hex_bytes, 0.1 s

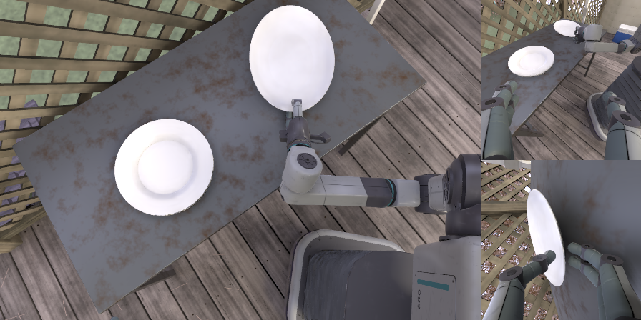R 130 809 374, 3 47 88, -2 88 -47, 18, tips 0 -16 145, 12 19 146, -12 19 146. L -171 610 -165, 26 58 77, 94 4 -34, 126, tips 0 75 145, 12 -74 147, -12 -74 147. Camera 855, -2 96 27, 100 3 0

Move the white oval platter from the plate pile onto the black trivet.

800812739800800800CCF8007E180380081C7FC80080C802800800800800800800000800800800800800800800800800
